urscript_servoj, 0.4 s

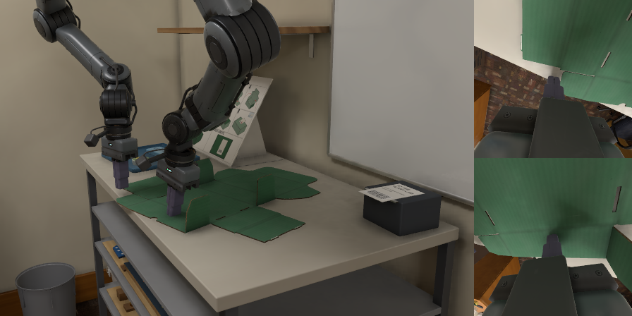R joints 18 28 -81 90 -36 -45 106, 198 -46 15, -3 21 -98, 14 -97 -21, 0. L joints 19 42 -87 102 -38 -54 129, 169 168 32, 0 0 -100, 14 -99 0, 0. Torso joints 706. Base. Camera -342 -995 422, 59 77 -25, 79 -61 -1
servoj([0.3056, 0.4963, -1.4194, 1.5674, -0.6266, -0.7889, 1.8499]) # right
rq_move(255) # right
servoj([0.3366, 0.7358, -1.5201, 1.7746, -0.6716, -0.9476, 2.2468]) # left
rq_move(255) # left
set_torso([0.706])
set_base([0.000, 0.000, 0.0000])

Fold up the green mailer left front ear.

servoj([0.3047, 0.4862, -1.4308, 1.5350, -0.6013, -0.7735, 1.8295]) # right
servoj([0.3358, 0.7387, -1.5238, 1.7696, -0.6610, -0.9425, 2.2380]) # left
rq_move(241) # left
set_torso([0.705])
